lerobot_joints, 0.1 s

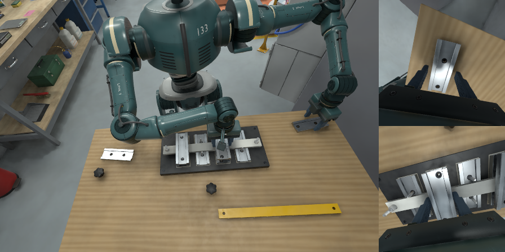R joints 71 2 -86 95 -108 95 99, 353 82 970, 0 0 -100, -11 -99 0, 51. L joints 79 97 -103 109 83 -67 -76, 306 494 929, 0 0 -100, 100 1 0, 64. Torso joints 481. Base. Camera 679 -38 1601, -57 1 -82, 15 98 -9
{"right_j1.pos": 71.5, "right_j2.pos": 1.7, "right_j3.pos": -85.9, "right_j4.pos": 95.2, "right_j5.pos": -108.1, "right_j6.pos": 94.8, "right_j7.pos": 98.6, "right_grip.pos": 47, "left_j1.pos": 79.2, "left_j2.pos": 96.6, "left_j3.pos": -102.7, "left_j4.pos": 108.9, "left_j5.pos": 83.4, "left_j6.pos": -67.5, "left_j7.pos": -75.8, "left_grip.pos": 59, "t1.pos": 480.6, "forward.pos": 0.0, "left.pos": 0.0, "turn_left.pos": 0.0}

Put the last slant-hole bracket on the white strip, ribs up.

{"right_j1.pos": 70.8, "right_j2.pos": 1.8, "right_j3.pos": -86.6, "right_j4.pos": 94.9, "right_j5.pos": -108.8, "right_j6.pos": 94.0, "right_j7.pos": 98.3, "right_grip.pos": 37, "left_j1.pos": 77.8, "left_j2.pos": 95.8, "left_j3.pos": -104.0, "left_j4.pos": 108.1, "left_j5.pos": 82.7, "left_j6.pos": -64.5, "left_j7.pos": -75.0, "left_grip.pos": 59, "t1.pos": 480.7, "forward.pos": -0.2, "left.pos": 0.2, "turn_left.pos": 0.0}
